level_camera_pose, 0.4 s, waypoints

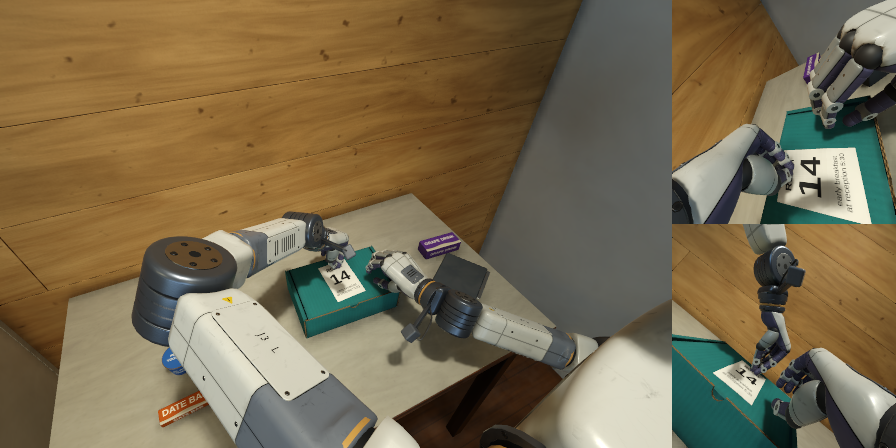R 95 631 528, -42 73 54, -47 -68 56, 15, tips 15 32 124, 21 62 125, 4 63 125, -12 63 122, -27 64 109. L 1 654 582, 0 100 0, -54 0 -84, 0, tips 14 -43 124, 21 -51 125, 4 -49 125, -12 -51 122, -27 -53 109. Base. Camera 743, 0 66 75, 100 0 0
R524658382458573554453432556015t500500500i500500500m500500500r500500500l500500500 L500663396500600500446500416000t500500500i500500500m500500500r500500500l500500500 B500500500

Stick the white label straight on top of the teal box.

R526663385459579546448438559015t500500499i500499500 L500664395500600500446499416000t502491497i500507497m500502499
